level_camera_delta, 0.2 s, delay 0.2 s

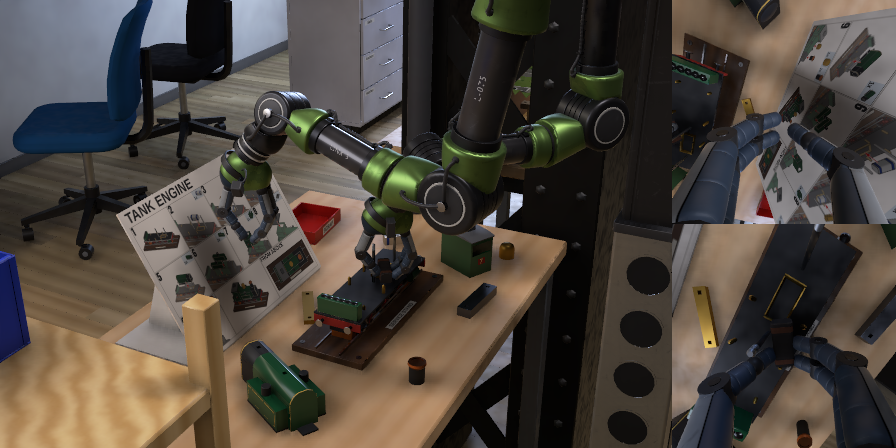R 77 802 1525, -1 99 17, 100 -1 10, 17, tips 0 -17 145, 12 17 147, -12 17 146. L -165 714 1502, 0 100 0, -98 0 20, 7, tips 0 13 145, 12 -12 146, -12 -12 147. Base. Camera 1756, -1 42 91, 100 2 0

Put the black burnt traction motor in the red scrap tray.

R501442490500500500485t500514494i500487496m500488496 L500500500500500500501t500500500i500500500m500500500 B500500500
